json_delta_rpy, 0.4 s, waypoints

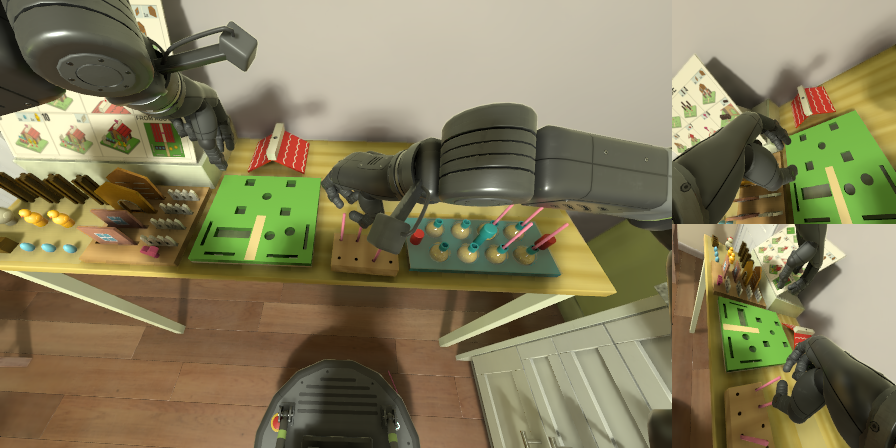R 406 -8 925, 11 12 -99, 65 74 16, 5, tips 18 32 106, 18 62 108, 7 43 74, -10 40 66, -22 39 59. L 479 196 983, 0 0 -100, -98 -21 0, 32, tips 15 -23 124, 24 -70 125, 7 -70 125, -10 -40 66, -21 -39 59. Base. Camera 164 2 1238, 57 2 -82, 2 -100 0

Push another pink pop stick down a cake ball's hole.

{"right": {"position": {"x": 4.6, "y": 3.3, "z": -19.4}, "grip": 0.02, "thumb": {"thumb_x": 0.0, "thumb_y": 3.0, "thumb_z": 0.0}, "index": {"index_x": 1.0, "index_y": -4.0, "index_z": -1.0}, "middle": {"middle_x": 0.0, "middle_y": 0.1, "middle_z": 0.2}, "ring": {"ring_x": 0.0, "ring_y": -0.1, "ring_z": 0.0}, "little": {"little_x": 0.2, "little_y": 0.0, "little_z": 0.1}}, "left": {"position": {"x": -0.1, "y": -0.1, "z": 0.1}, "thumb": {"thumb_x": -0.1, "thumb_y": -0.1, "thumb_z": 0.0}, "index": {"index_x": 0.0, "index_y": -0.5, "index_z": 0.0}, "middle": {"middle_x": -0.1, "middle_y": -0.3, "middle_z": 0.0}, "ring": {"ring_x": -0.1, "ring_y": -0.7, "ring_z": -0.7}, "little": {"little_x": 0.0, "little_y": -0.2, "little_z": -0.1}}, "base": {"forward": 0.1, "left": 0.2, "turn_left": 0.0}}
